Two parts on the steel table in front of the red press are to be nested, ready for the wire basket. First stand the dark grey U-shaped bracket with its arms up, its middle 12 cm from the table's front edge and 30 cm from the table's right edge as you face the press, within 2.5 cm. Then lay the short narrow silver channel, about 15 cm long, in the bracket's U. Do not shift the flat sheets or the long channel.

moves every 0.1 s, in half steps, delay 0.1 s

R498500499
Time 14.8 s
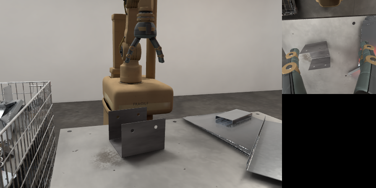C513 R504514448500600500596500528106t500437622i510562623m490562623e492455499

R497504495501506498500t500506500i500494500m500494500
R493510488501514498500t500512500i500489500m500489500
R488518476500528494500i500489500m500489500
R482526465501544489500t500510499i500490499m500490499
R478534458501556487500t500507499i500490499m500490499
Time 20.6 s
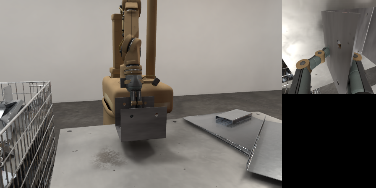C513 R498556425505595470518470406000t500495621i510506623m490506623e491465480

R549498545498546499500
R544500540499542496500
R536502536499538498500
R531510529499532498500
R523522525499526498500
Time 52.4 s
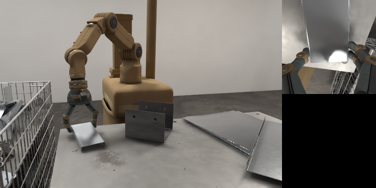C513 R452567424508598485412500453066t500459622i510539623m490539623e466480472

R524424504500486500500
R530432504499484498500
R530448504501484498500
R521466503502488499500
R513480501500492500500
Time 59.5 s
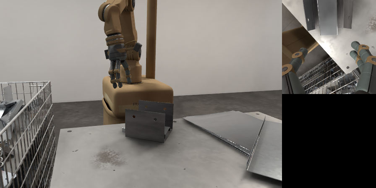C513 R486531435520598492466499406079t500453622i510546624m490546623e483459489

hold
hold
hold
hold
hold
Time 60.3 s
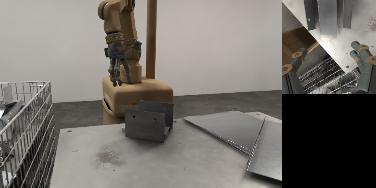C513 R486531435521598492466500406079t500453622i510546624m490546623e483459489

done
